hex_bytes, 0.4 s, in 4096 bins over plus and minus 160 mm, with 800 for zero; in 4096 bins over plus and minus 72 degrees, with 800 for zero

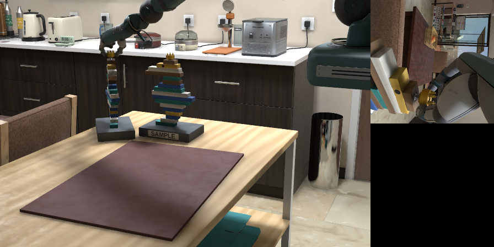R -262 231 1726, -21 70 68, -97 -9 -21, 14, tips 15 27 124, 15 68 125, 6 43 74. Base. Camera 526, 0 27 96, 100 1 0

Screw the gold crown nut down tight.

7F77FD80E839886850FFF80C8A17D381A73E7CD8017FF7D7800800800
